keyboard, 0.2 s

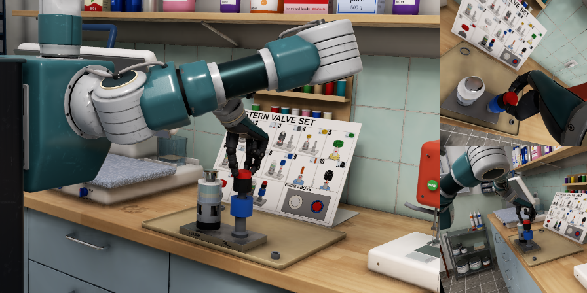R 65 288 1350, 1 100 2, 70 -3 72, 29, tips 16 24 124, 24 68 125, 6 69 125, -10 43 56, -22 42 51. Base. Camera 469, 1 17 99, 100 -4 0

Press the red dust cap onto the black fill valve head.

> x15 thumb -2 -16 8 index 1 9 4 middle 1 7 4
